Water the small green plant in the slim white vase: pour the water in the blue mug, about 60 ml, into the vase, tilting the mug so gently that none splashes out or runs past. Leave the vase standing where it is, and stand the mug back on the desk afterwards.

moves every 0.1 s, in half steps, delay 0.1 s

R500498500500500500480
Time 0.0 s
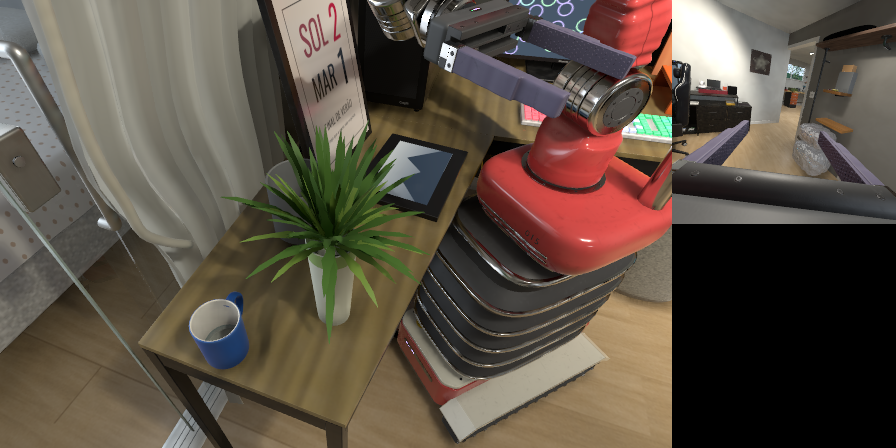C545 R564544345562506421421498438128

R489500507502498504500
R472502519507498509500
R451506531514496515500
R438508537516494518500
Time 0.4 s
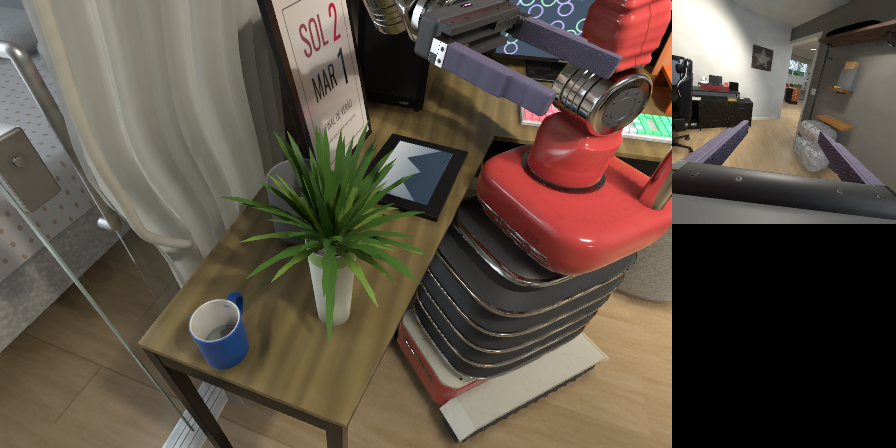C545 R561545348562511422422497437127

R420508545521490524500
R409510552523488530500
R397510555526488533500
R387510556528488537500
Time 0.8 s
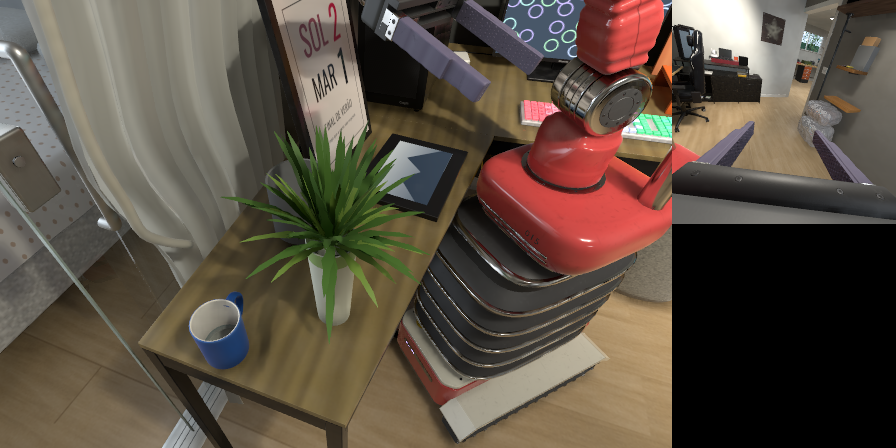C545 R544547357563533430428493431108

R381510557531486541500
R377514555531488543500
R375518552531490543500
R375522552531492541500
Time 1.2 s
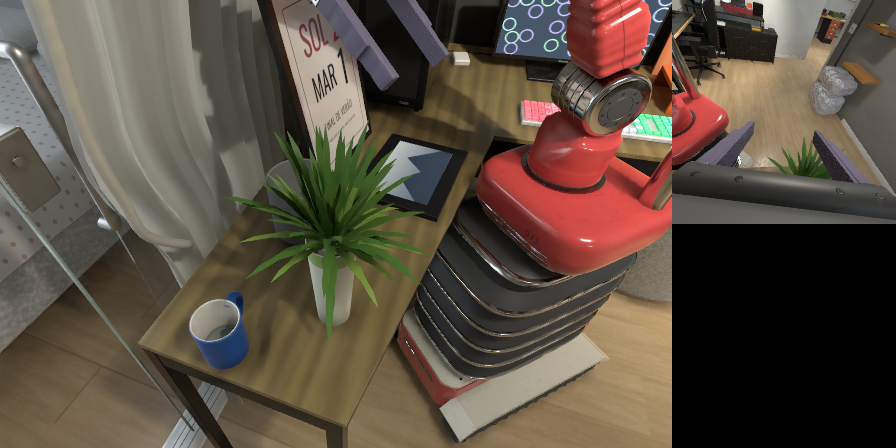C545 R520550368555563446437489423108

R377530553533496541500
R379540555532500539500
R386550558530504537500
R392560562528508533500
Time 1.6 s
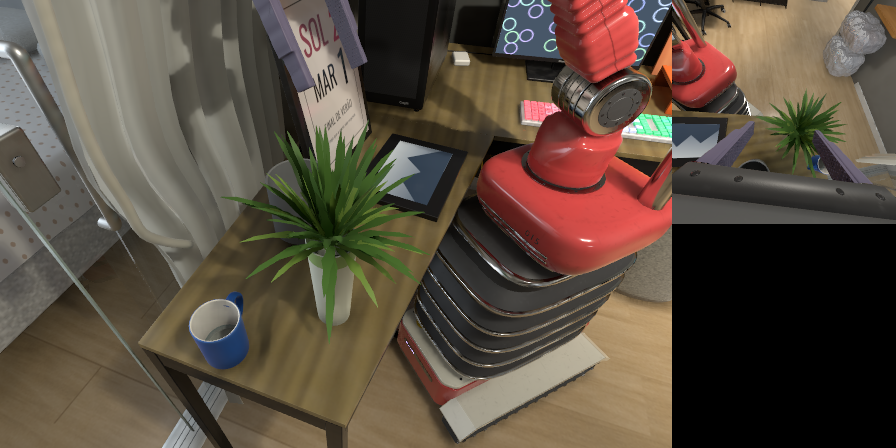C545 R495557379536586463442490419108

R402572559523514528500
R409584550517518524500
R419598531508520517500
R430604507499522512500
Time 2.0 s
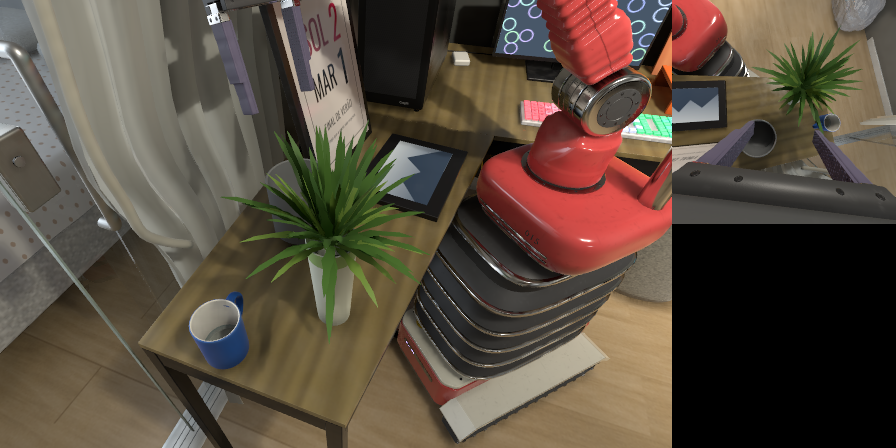C545 R475573390517595473436490424108

R442612480491526507500
R452608461482530504500
R460606442476534499500
R464602429471538495500
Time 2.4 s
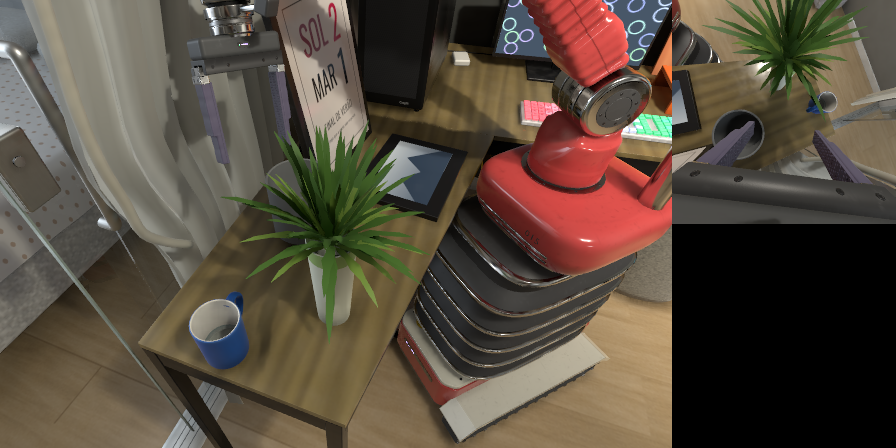C545 R464595385508593464423483438108

R467596421469540491500
R469590419468542487500
R471582419468544483500
R472574423468546481500
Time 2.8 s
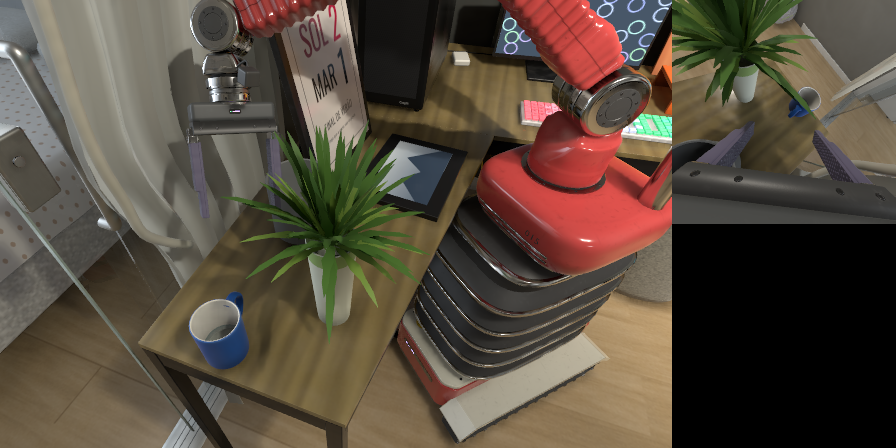C545 R457614370503583445408480466108

R473564433470544481500
R474558442472542483500
R477550452476536484500
R482540462480532484500
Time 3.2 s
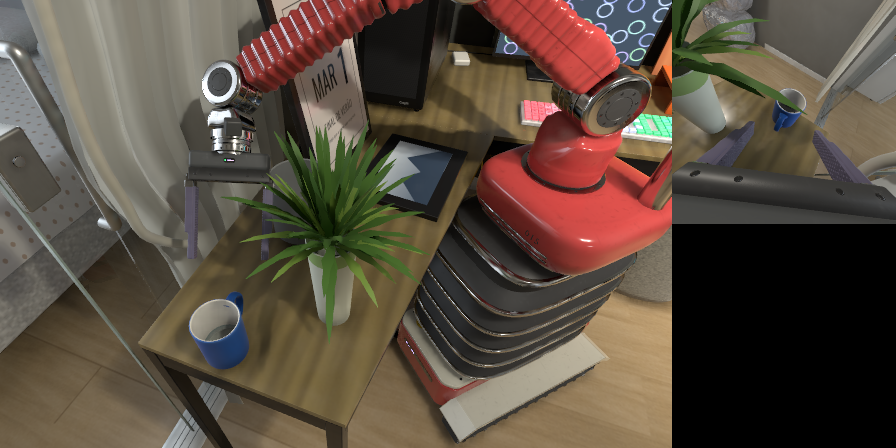C545 R451627358494571430401489497108

R485530471484526486500
R488526477487522489500
R490516485491516493500
hold
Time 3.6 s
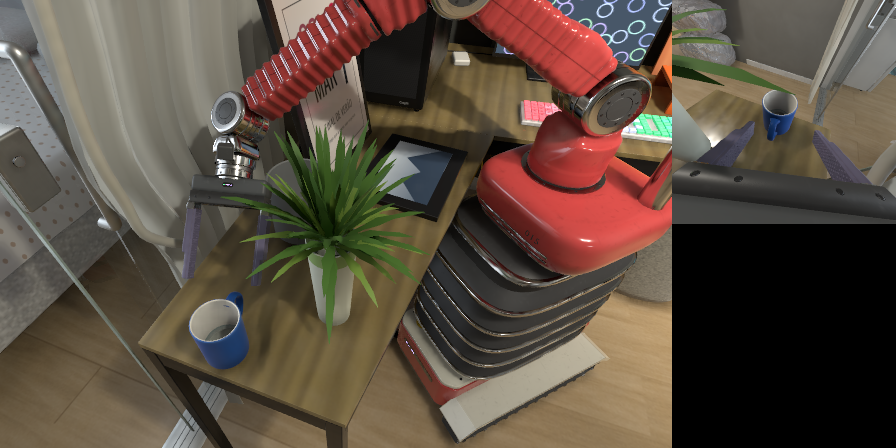C545 R448634352488565425401499515108

hold
R500498500
hold
R500502498
R501510486496494500500
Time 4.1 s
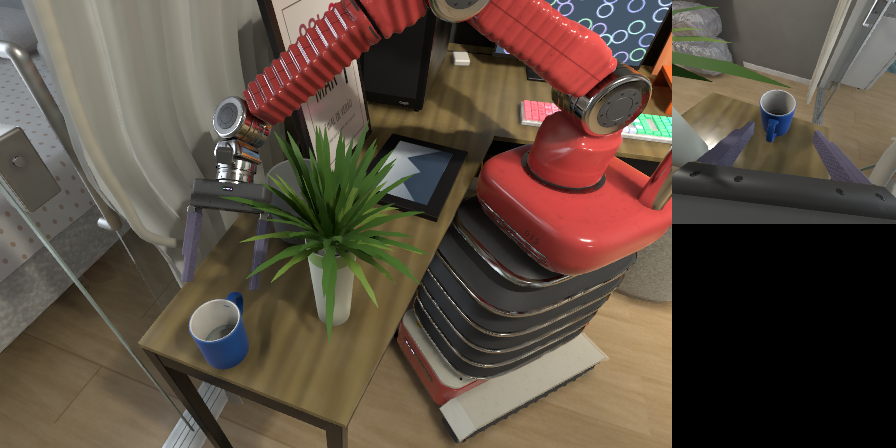C545 R448635352487564424401500517108

R499524474492488501500
R500532464488484501500
R502532460486480501500
R505532453482476502500
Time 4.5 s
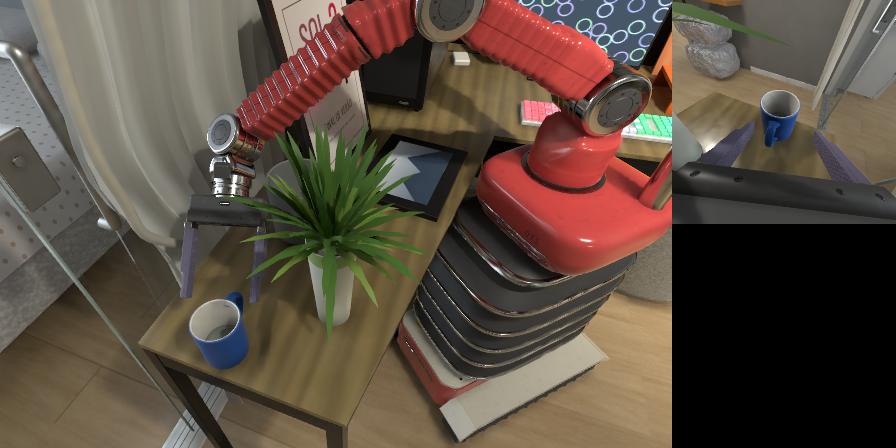C545 R448640346493560420400501509108

R505532451482476502500
R505528453486482501500
R504520461490488501500
R503514472
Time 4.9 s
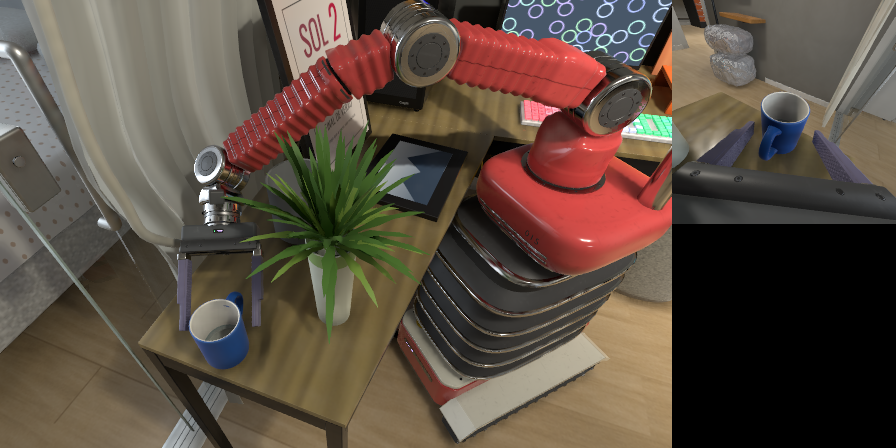C545 R449646336505551414400500494108

R502510480
R501504488
hold
hold
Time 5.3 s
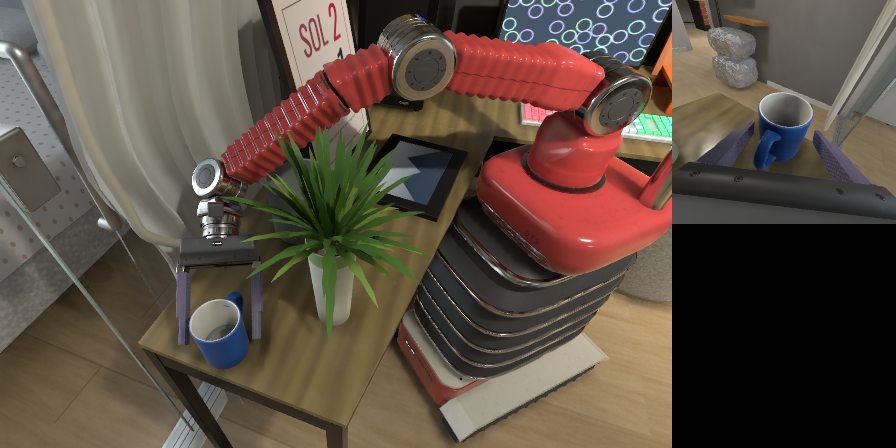C545 R449649333506550414400500492108

R500496502500500500460
R500496502500500500460
R500496500500500500460
R502498500
R502498500500500500460
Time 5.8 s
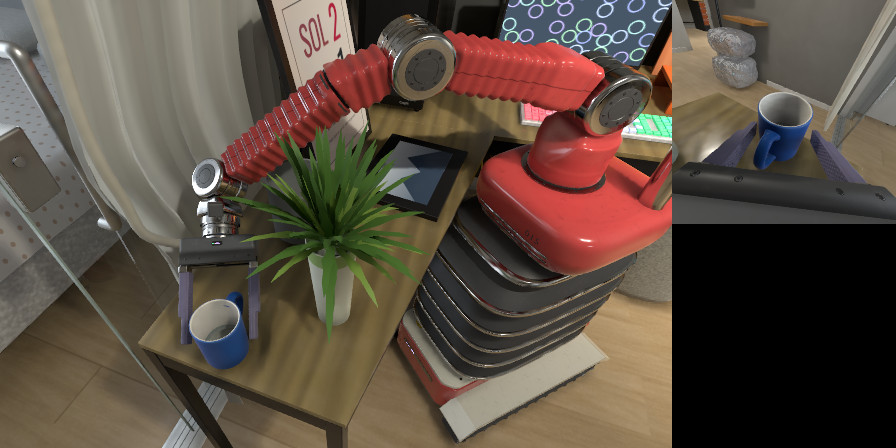C545 R449649333506550414400500492095

R502498500500500500460
R500496500500500500460
R500496500500500500490
R500496500500500500490
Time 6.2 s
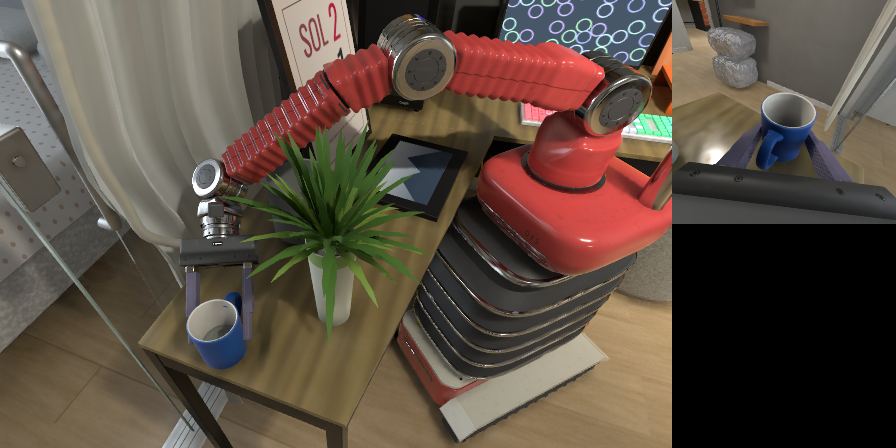C545 R449649333507550414400500492077

R500492500500500500490
R500488502
R500482502
R500480500
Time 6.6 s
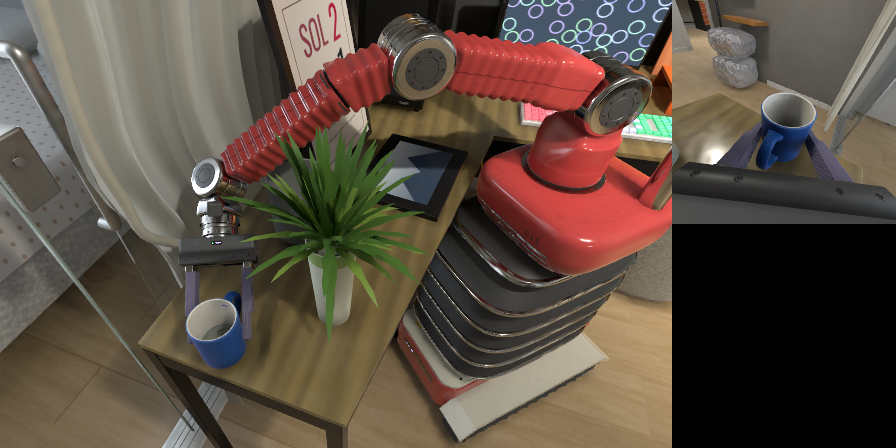C545 R449648333507550414400500492077

R500482500
R500484500
R500488502
hold
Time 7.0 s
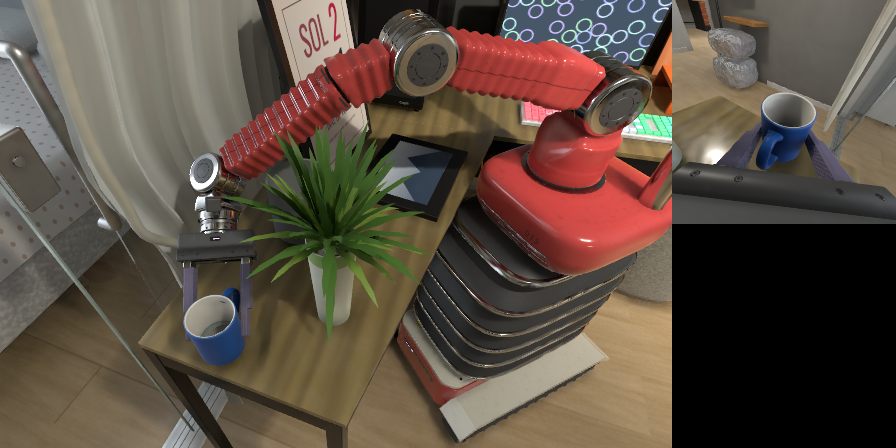C545 R449645333507550414400500492077

hold
hold
hold
R502494500
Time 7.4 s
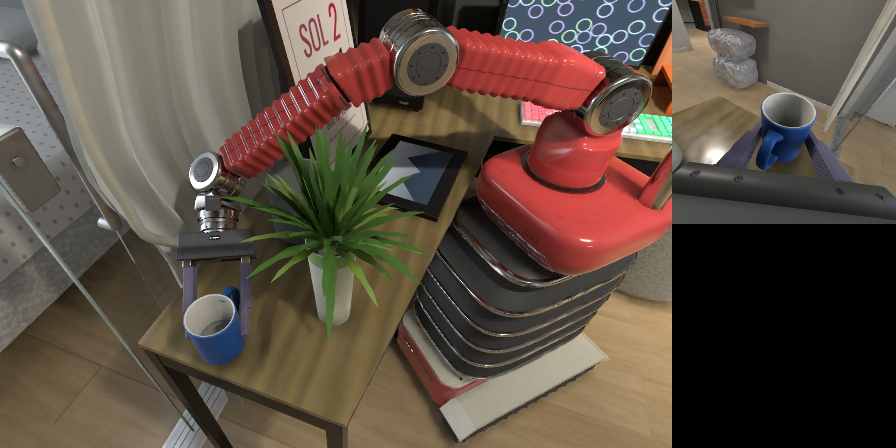C545 R449645333507550414400500492077

hold
R502492502
R502494502
hold
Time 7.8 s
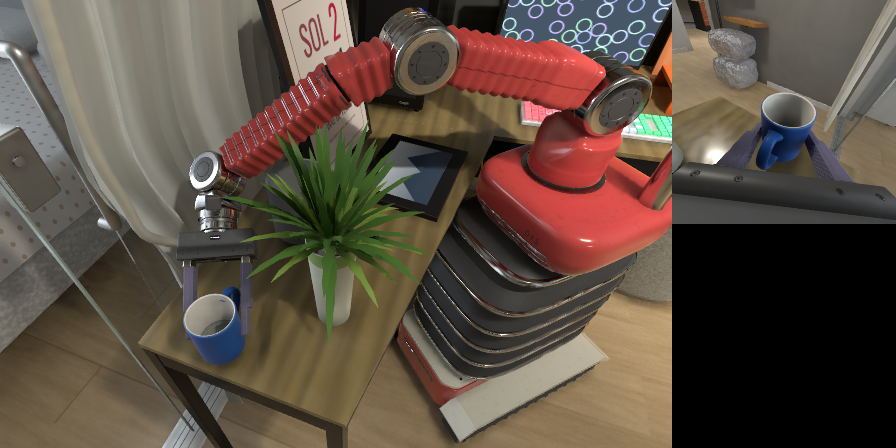C545 R449645333507550414400500492077

hold
R500494502
R496486515502504502500
R489478529507506505500
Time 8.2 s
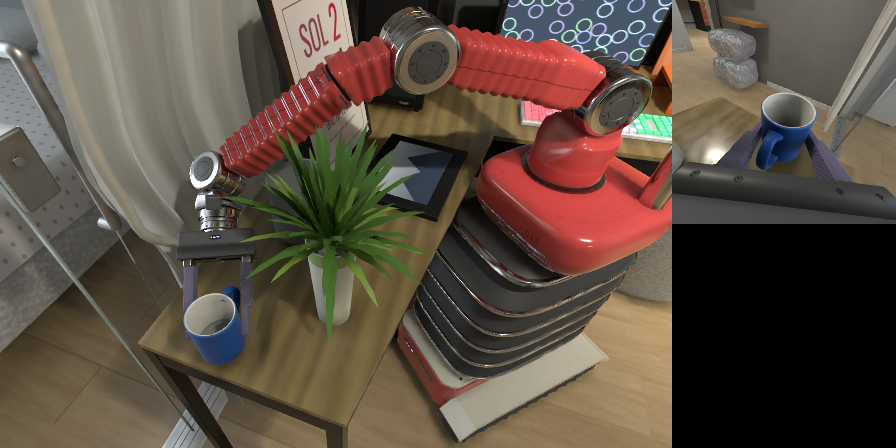C545 R449645333506550414400500492077

R486470540511508507500
R485470544511510507500
R485464550513510509500
R484458558515512510500
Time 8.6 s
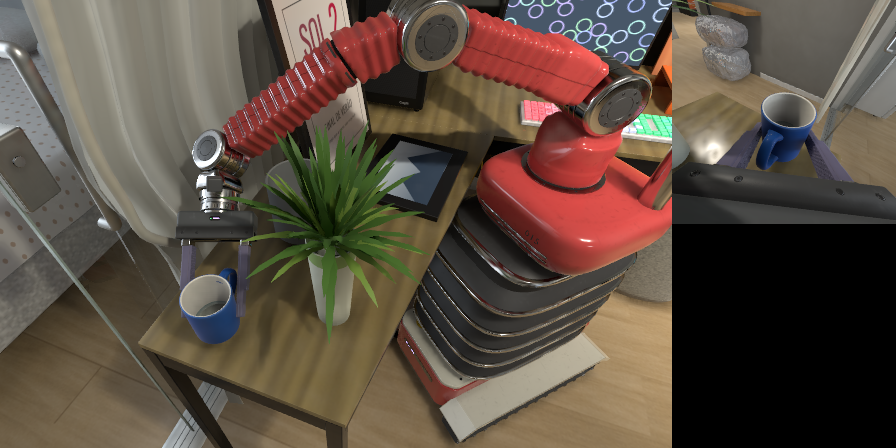C545 R446640341499556417400496499077

R485450564515512510500
R487448568515514510500
R489444570517514510500
R493440569517516510500
